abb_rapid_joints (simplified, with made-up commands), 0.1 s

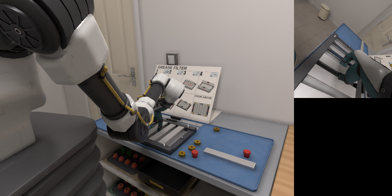R joints 33 -2 72 33 -89 -68, 548 -118 885, 2 0 -100, 31 95 0, 25, tips 15 26 124, 23 67 125, 6 67 125, -10 42 56, -22 42 51. Torso joints 441. Base. Camera -191 -405 1284, 88 37 -30, 37 -93 -7
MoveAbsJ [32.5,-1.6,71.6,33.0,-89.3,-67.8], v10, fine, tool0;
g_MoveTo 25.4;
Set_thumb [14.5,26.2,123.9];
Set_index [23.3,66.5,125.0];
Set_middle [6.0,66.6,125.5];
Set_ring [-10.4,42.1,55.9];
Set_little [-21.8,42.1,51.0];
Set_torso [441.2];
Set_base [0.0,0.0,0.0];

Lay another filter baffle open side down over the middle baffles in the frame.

MoveAbsJ [33.0,-1.6,70.5,33.2,-89.0,-67.9], v50, fine, tool0;
g_MoveTo 10.7;
Set_thumb [16.1,39.1,120.4];
Set_index [22.7,60.3,123.4];
Set_middle [6.0,60.3,123.2];
Set_ring [-10.1,41.9,56.4];
Set_little [-21.2,41.7,51.3];
Set_base [0.0,-0.1,0.0];
